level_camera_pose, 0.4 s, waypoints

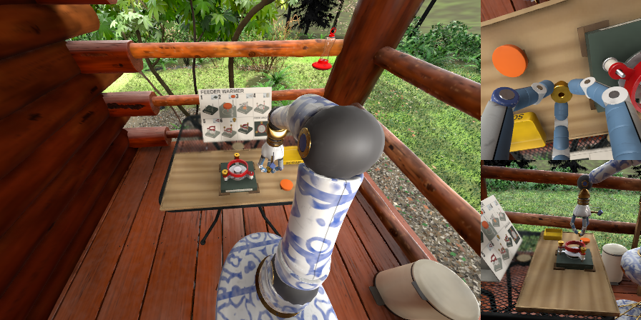R 127 537 457, 0 100 0, -77 0 64, 20, tips 0 -18 147, 17 9 146, -15 9 146. Camera 1378, 0 73 69, 100 0 0
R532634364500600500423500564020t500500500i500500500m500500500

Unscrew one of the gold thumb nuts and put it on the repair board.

R533646364500600500499500600006t500510496i488492494m510494495
